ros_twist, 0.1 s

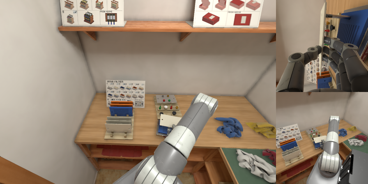R 275 -423 1013, 66 -73 -19, -13 13 -98, 0, tips 0 -12 175, 30 10 178, 0 10 178, -30 10 178. Base. Head -35 41. Camera 9 109 1853, 62 -43 -66, -57 -82 0

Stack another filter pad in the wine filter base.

twist: {linear: {x: 0.003, y: -0.003, z: -0.018}, angular: {x: 0.00, y: 0.00, z: 0.00}}
gripper: {position: 0.000}
thumb: {thumb_x: 0.000, thumb_y: 0.000, thumb_z: 0.000}
index: {index_x: 0.000, index_y: 0.000, index_z: 0.000}
middle: {middle_x: 0.000, middle_y: 0.000, middle_z: 0.000}
ring: {ring_x: 0.000, ring_y: 0.000, ring_z: 0.000}
cmd_vel: {linear: {x: 0.000, y: 0.000}, angular: {z: 0.00}}
head: {pan: 0.00, tilt: 0.00}
